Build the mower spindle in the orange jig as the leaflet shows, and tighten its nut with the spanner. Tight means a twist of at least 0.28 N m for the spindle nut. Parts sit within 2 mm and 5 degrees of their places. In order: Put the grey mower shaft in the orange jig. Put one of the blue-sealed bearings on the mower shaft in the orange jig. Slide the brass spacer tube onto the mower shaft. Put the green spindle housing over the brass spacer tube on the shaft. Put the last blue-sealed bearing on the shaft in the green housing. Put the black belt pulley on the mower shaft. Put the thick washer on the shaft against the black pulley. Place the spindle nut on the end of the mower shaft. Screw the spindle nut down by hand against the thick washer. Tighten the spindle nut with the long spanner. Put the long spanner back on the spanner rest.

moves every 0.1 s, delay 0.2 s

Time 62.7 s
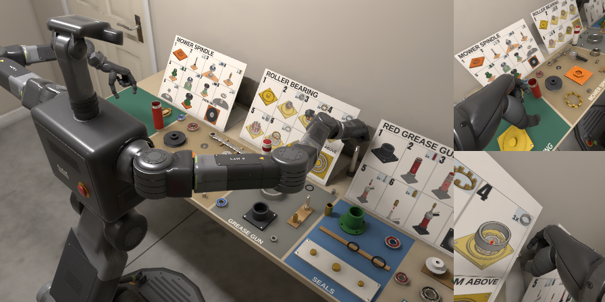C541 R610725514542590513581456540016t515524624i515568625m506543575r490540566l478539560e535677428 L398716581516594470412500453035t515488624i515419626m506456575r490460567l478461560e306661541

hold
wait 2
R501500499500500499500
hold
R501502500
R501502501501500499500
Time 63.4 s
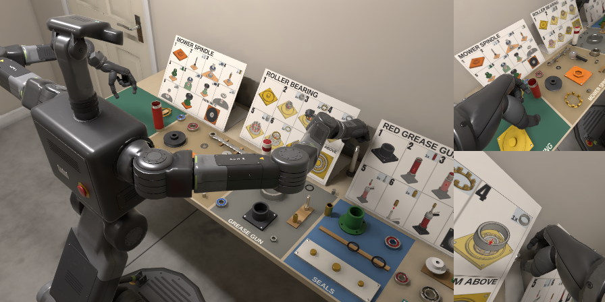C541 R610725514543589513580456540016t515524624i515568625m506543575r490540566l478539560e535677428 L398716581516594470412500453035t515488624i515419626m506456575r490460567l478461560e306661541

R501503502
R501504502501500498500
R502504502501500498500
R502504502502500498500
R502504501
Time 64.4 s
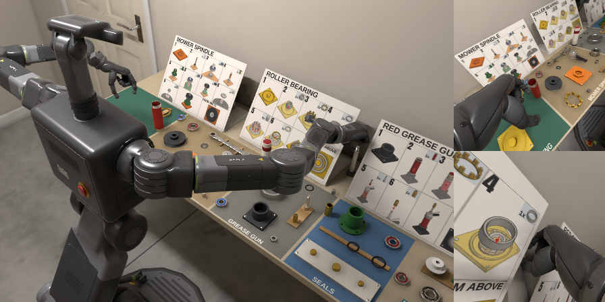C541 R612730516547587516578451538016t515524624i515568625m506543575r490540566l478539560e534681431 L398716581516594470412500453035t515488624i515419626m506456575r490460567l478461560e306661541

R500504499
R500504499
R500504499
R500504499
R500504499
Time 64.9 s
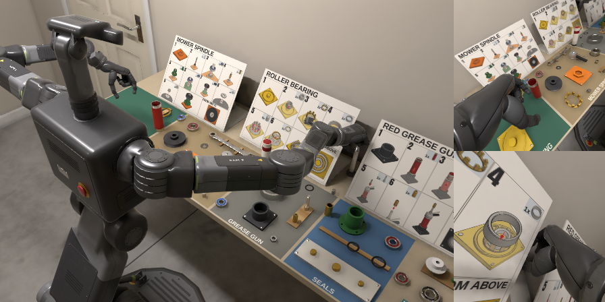C541 R613732517548586516578450538016t515524624i515568625m506543575r490540566l478539560e534683432 L398716581516594470412500453035t515488624i515419626m506456575r490460567l478461560e306661541

R500504499
R500504499
R500503499e500498502
Re500497501
R500500499
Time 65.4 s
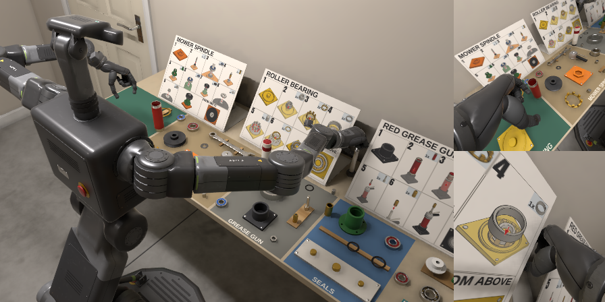C541 R613735517548586516578450538016t515524624i515568625m506543575r490540566l478539560e534683433 L398716581516594470412500453035t515488624i515419626m506456575r490460567l478461560e306661541

hold
hold
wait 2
R500500499
R500501499
R500503499
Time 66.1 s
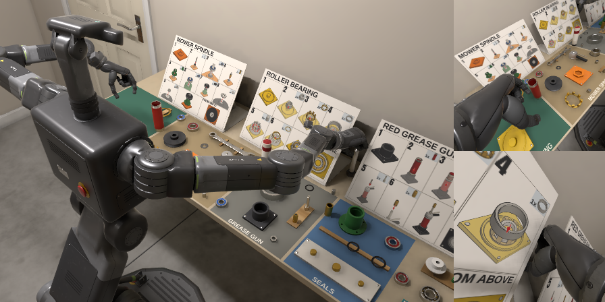C541 R613735517548586516578450538016t515524624i515568625m506543575r490540566l478539560e534683433 L398716581516594470412500453035t515488624i515419626m506456575r490460567l478461560e306661541

R501503499499499501500
R501503499
R500502500
R500502499
R500500499500499500500t500504500i500496500
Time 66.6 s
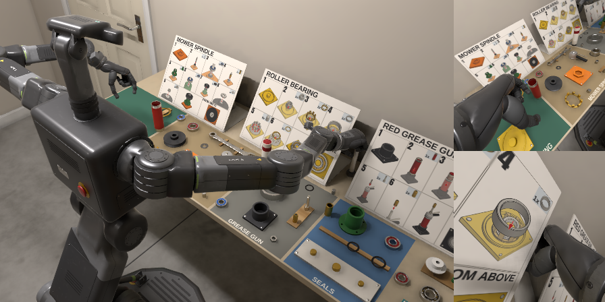C541 R613737517547587516578451539016t515524624i515568625m506543575r490540566l478539560e534684434 L398716581516594470412500453035t515488624i515419626m506456575r490460567l478461560e306661541

hold
Rt500504500i500495500
Rt500504500i500495500
Rt499504500i500495500
Ri500499500
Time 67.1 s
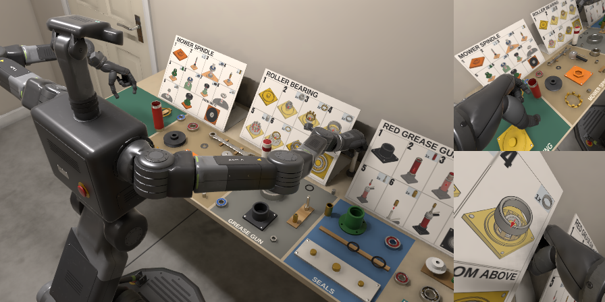C541 R613738517547587516577451540010t516528624i515564625m506543575r490540566l478539560e533684434 L398716581516594470412500453035t515488624i515419626m506456575r490460567l478461560e306661541

Rt500499500i500498500
Rt501505499i501492498m500500499r500500499l501500499
Rt501511496i502485495m500500497r500500497l501500497
Rt501517495i503482494
Ri502484494m500500497r500500497
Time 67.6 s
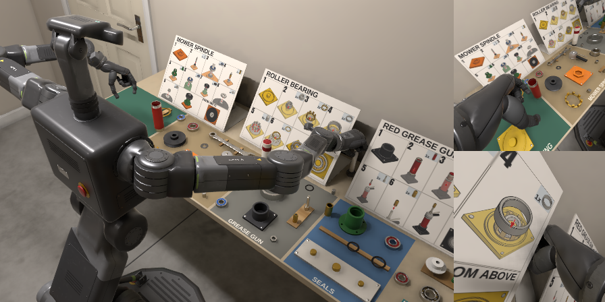C541 R613738517547587516577451540006t515531624i516560625m506543573r490540565l479539559e534684434 L398716581516594470412500453035t515488624i515419626m506456575r490460567l478461560e306661541

Rt502517495m500500497r500500497l501500497
R499499498500501501500m500500497
R498499497m500500497r500500497
R497499495499500502500m500500497r500500497l500500498
R496499494498500504500
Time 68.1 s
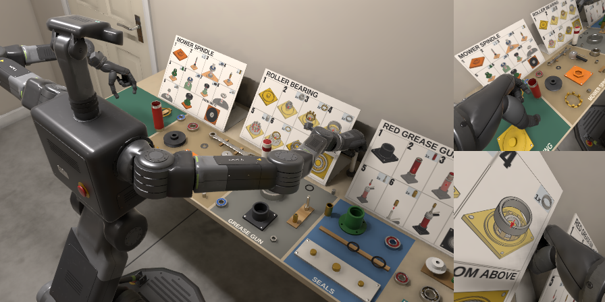C541 R612738516546588515578452539005t515532624i516560625m506544569r490540561l479539555e534684433 L398716581516594470412500453035t515488624i515419626m506456575r490460567l478461560e306661541

R494499493497500507500i503485495m500500497r500501497l500500498
R493499492495500509500
R493497491494500511500m500500497l500501498
R492495490493500513500
R490492488493500513500m500501498r499501499
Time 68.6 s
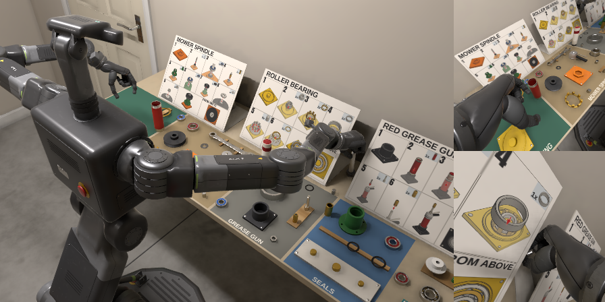C541 R609738513534594509584466542004t516532624i517558625m506544565r491541557l479540552e535679431 L398716581516594470412500453035t515488624i515419626m506456575r490460567l478461560e306661541

R488488487494500512500
R487483485495500511500m500501499r499501499l500501499
R485478483495500510500
R482474480496500509500
R480471478497500507500r500502499
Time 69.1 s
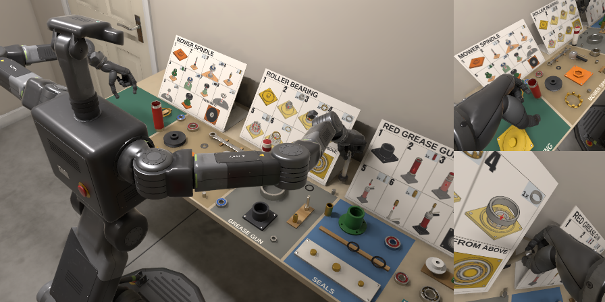C541 R602732505513599498589489545004t515533624i517559625m506545563r490542556l478541551e536672427 L398716581516594470412500453035t515488624i515419626m506456575r490460567l478461560e306661541

R480471477497500505500
R482473480498500504500
R486479485498500503500
R491486491499500502500
R496492495
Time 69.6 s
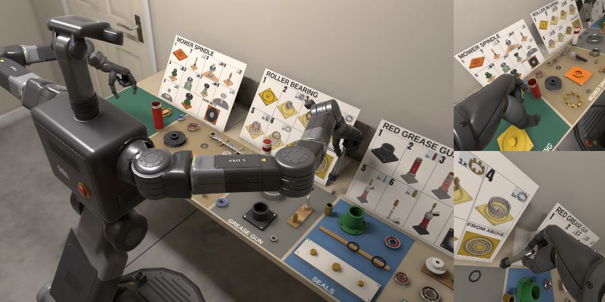C541 R592720495504600494589499545004t515533624i517558625m506545563r490543555l478541550e536666414 L398716581516594470412500453035t515488624i515419626m506456575r490460567l478461560e306661541

R498496498
hold
hold
R496498500500499500500
R491498502500498500500 L499499499
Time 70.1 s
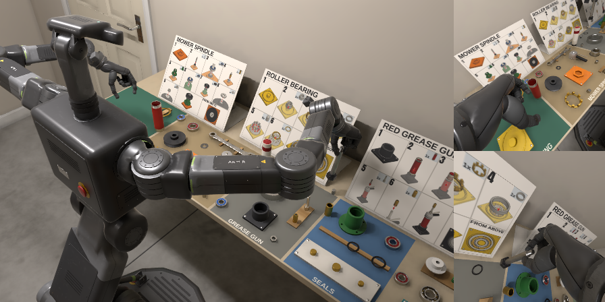C541 R591718494503600493589500545004t515533624i517558625m506545563r490543555l478541550e536665413 L398716581516594470412500453035t515488624i515419626m506456575r490460567l478461560e306661541

R483498504500496500500
R476498507501494500500e499496494
R467498510501492500500
R459498512501490500500
R452499514501488499500
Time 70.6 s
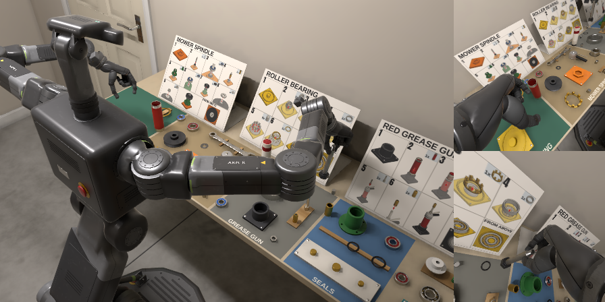C541 R581718497504600495585499553004t515533624i517558625m506545563r490543555l478541550e536664410 L398716581516594470412500453035t515488624i515419626m506456575r490460567l478461560e306661541

R448499515501487499500t503516495
R446499516501487499500
R447499516501487500500
R447499516501487500500
R448500515501487500500e501498510
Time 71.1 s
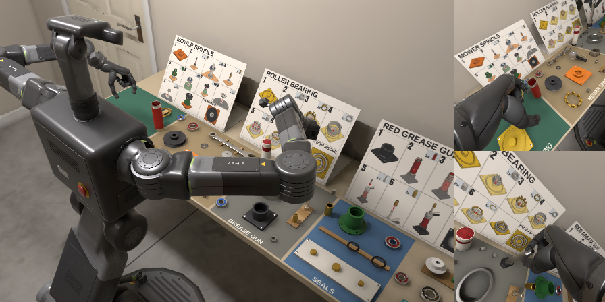C541 R554718506508600498570496571004t516533624i517559625m506545563r490543555l478541550e536664410 L398716581516594470412500453035t515488624i515419626m506456575r490460567l478461560e306661541

R447499515501487499500e501496515 Le500502500
R448499516501487499500e501496517
R447500516501487499500e500499522
R448498516501487500500e500499523
R447500515501487500500e499501526
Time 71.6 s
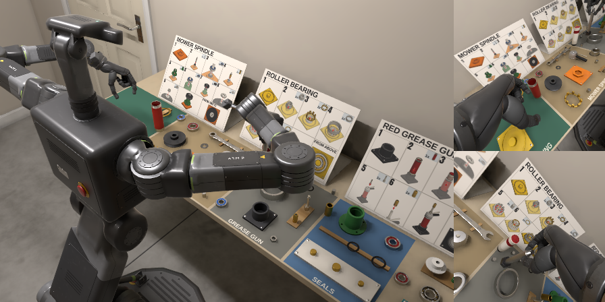C541 R529719514510600501554494584004t517533624i517559625m506545563r490543555l478541550e536663416 L398716581516594470412500453035t515488624i515419626m506456575r490460567l478461560e306661541

R449498515502487499500e497498529
R449500514501487499500e496498531
R448499515501487499500e494500535
R448501515501487500500e492500536
R448503515501487500500
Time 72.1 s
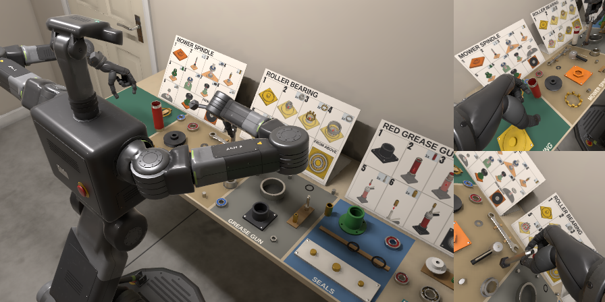C541 R498719523511599506530491595004t517533624i517559625m506545563r490543555l478541550e534663435 L398716581516594470412500453035t515488624i515419626m506456575r490460567l478461560e306661541

R450507515501487499500
R450510514502487499500
R455512513502489500500
R460513511501490500500
R468513509501491500500
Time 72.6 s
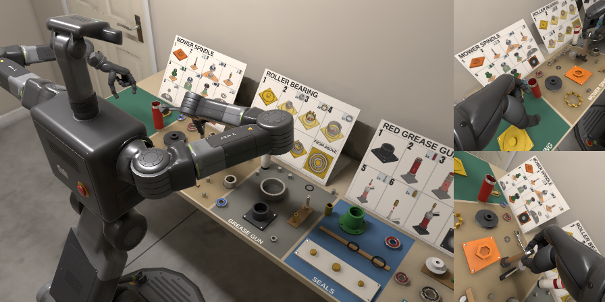C541 R473723531511599510509489599004t517533624i517559625m506545563r490543555l478541550e529665451 L398716581516594470412500453035t515488624i515419626m506456575r490460567l478461560e306661541

R475511506501493500500
R484509504501496500500
R490506502501498500500
R495503500
R499501499500499500500
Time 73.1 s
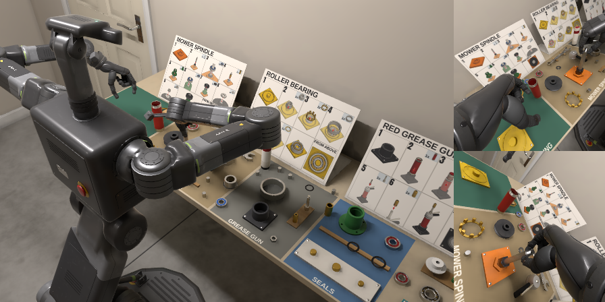C541 R459730536510599512496488599004t517533624i517559625m506545563r490543555l478541550e522671464 L398716581516594470412500453035t515488624i515419626m506456575r490460567l478461560e306661541

hold
hold
hold
hold
hold
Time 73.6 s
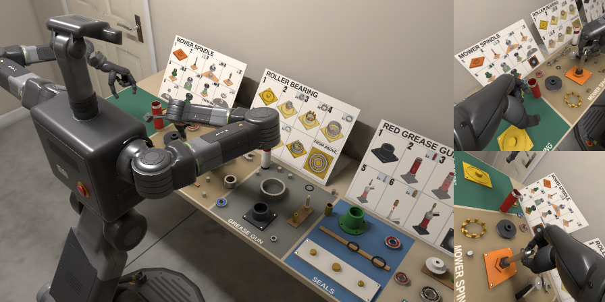C541 R458731536510599512495488599004t517533624i517559625m506545563r490543555l478541550e522671464 L398716581516594470412500453035t515488624i515419626m506456575r490460567l478461560e306661541

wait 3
R501499499500499500500
R501499499500498500500
R501499499500497500500
R502499499501496500500
R502499498501496500500
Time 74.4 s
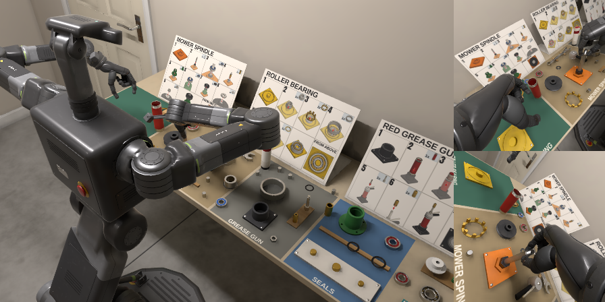C541 R458731536510599513493488599004t517533624i517559625m506545563r490543555l478541550e522671463 L398716581516594470412500453035t515488624i515419626m506456575r490460567l478461560e306661541

R501500498500497500500
R500502499
R500503499
R500504499
R501504499
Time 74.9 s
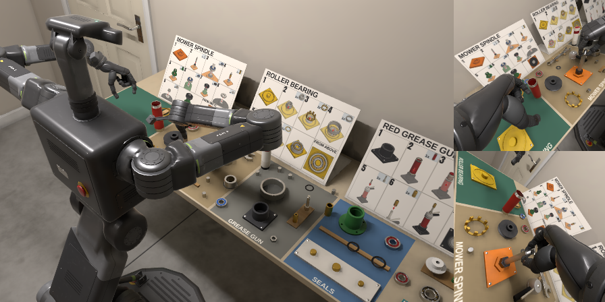C541 R459732536509599513489488599004t517533624i517559625m506545563r490543555l478541550e523672462 L398716581516594470412500453035t515488624i515419626m506456575r490460567l478461560e306661541

R501504499
R500504499
R500503499
Rt500516494i501487495
hold
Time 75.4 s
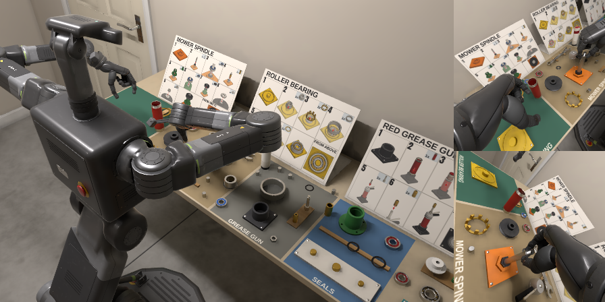C541 R459735536509599513489488599004t517533624i517559625m506545563r490543555l478541550e523674462 L398716581516594470412500453035t515488624i515419626m506456575r490460567l478461560e306661541

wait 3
R501499499
hold
hold
R501500499t501508498i501493498
Rt500499500i500499500
Ri500501500
Rt500499500i500502500
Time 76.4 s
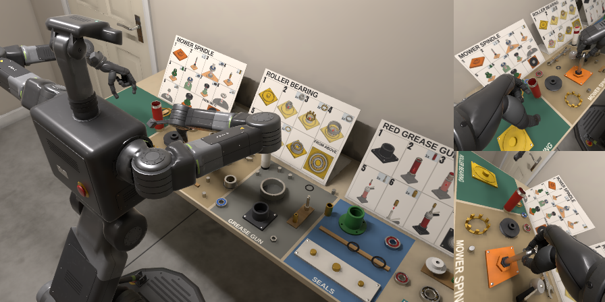C541 R459735536509599513489488599006t516532624i516560626m506545563r490543555l478541550e523674462 L398716581516594470412500453035t515488624i515419626m506456575r490460567l478461560e306661541

Rt500498500i500502500
Rt500497500i500503500
Rt500492500i500507500m500498503r500498504l501498502
Rt499494500i499507500m500498505r500499503l501498505
Rm500499507r500498507l500499504
Rm500500506r500499504l500499506
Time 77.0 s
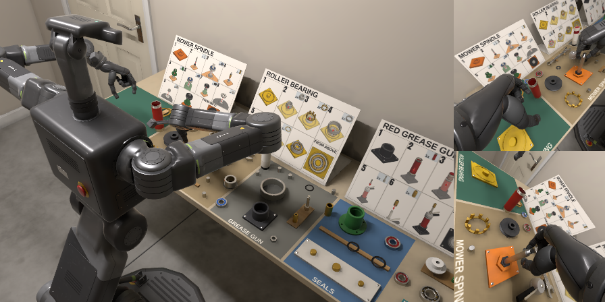C541 R459735536509599513489488599015t516525624i516567625m506543566r490542558l479540553e523674462 L398716581516594470412500453035t515488624i515419626m506456575r490460567l478461560e306661541

Rm500500504
Rm500499503r500500502l501500504
Rm500500502r500500502l501500502
R501498499m500500502r500500502
R504496499r500500502
R509494500m500501501
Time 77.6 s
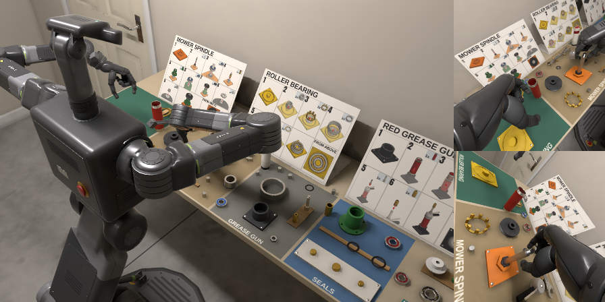C541 R459735536509599513489488599017t515524624i515570626m507542572r490541564l479539559e523674462 L398716581516594470412500453035t515488624i515419626m506456575r490460567l478461560e306661541

R514493499m500501501
R519493496500500501500r500499501
R523495490500501503500t500494501i500506500
R527497484500503505500t500489501i500511500
R528502476499505507500t500489500i500511500
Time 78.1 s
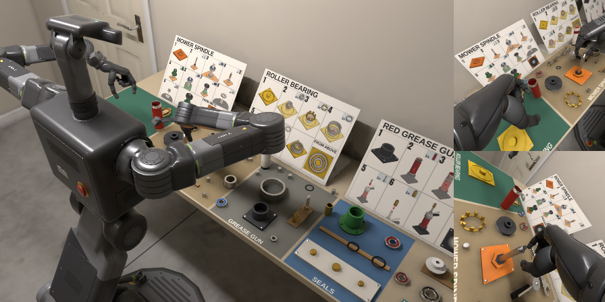C541 R465733535508599513489488599018t515524624i515570626m507543574r490540566l479539559e527671455 L398716581516594470412500453035t515488624i515419626m506456575r490460567l478461560e306661541

R527507469499506509500
R526513463499507510500
R525518457498507511500
R523520455498507512500
R522521454498508513500
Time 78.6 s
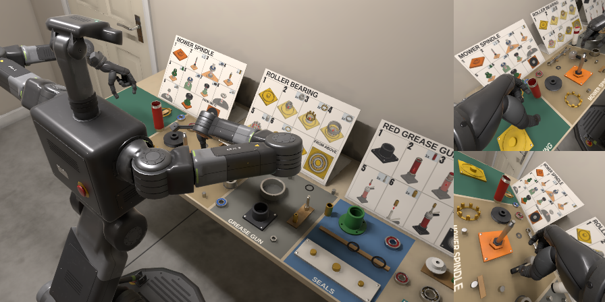C541 R479736520495599512501488599035t515513624i515581626m507543574r490540566l479539559e535676430 L398716581516594470412500453035t515488624i515419626m506456575r490460567l478461560e306661541

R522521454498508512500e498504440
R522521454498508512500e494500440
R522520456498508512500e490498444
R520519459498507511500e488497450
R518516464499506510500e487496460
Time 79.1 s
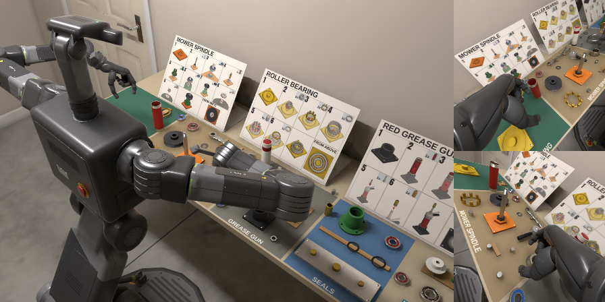C541 R490747496474596511517493598035t515512624i515581626m507543574r490540566l479539559e533678398 L398716581516594470412500453035t515488624i515419626m506456575r490460567l478461560e306661541

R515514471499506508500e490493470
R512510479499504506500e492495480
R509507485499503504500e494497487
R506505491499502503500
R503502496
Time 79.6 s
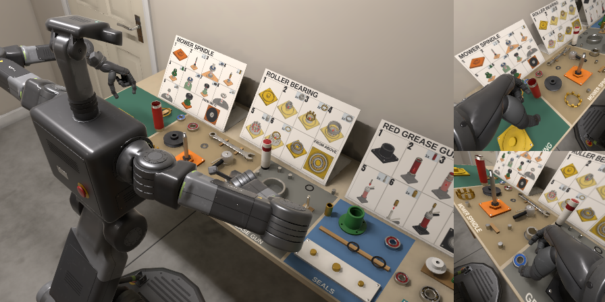C541 R497755480462591513528498596035t515512624i515581626m507543574r490540566l479539559e528676382 L398716580516594470412500453035t515488624i515419626m506456575r490460567l478461560e306661541

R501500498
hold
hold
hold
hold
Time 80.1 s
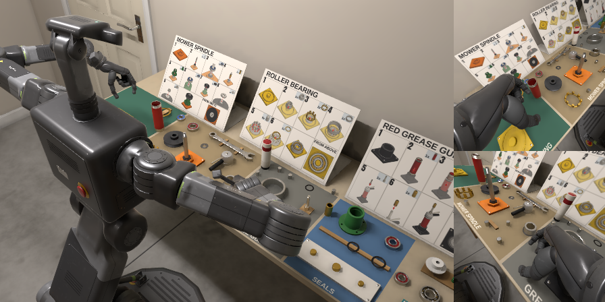C541 R498756478460591513529499596035t515512624i515581626m507543574r490540566l479539559e528675381 L398716581516594470412500453035t515488624i515419626m506456575r490460567l478461560e306661541

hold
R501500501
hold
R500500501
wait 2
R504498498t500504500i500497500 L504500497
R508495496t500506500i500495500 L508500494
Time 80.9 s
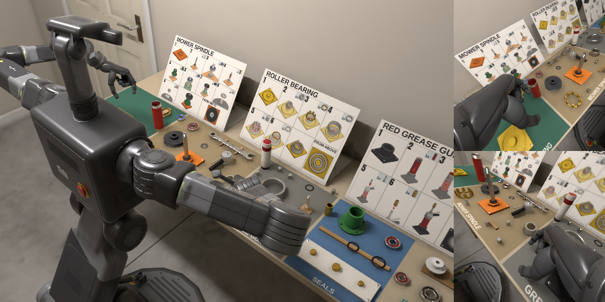C541 R497756478460591513529499596035t515512624i515581626m507543574r490540566l479539559e528676382 L398716581516594470412500453035t515488624i515419626m506456575r490460567l478461560e306661541

R513491492500502500500 L515500490
R518488489500503499500t500504500i500495500 L521501485
R525484484499503499500t500501500i500498500 L528502479499500499500
R530480481499503499500t501506499i501492499m500500499r500501499l500500499 L533502474
R534477478499504499500t500499500i500498500m499500500r500501500l500501500 L539503471
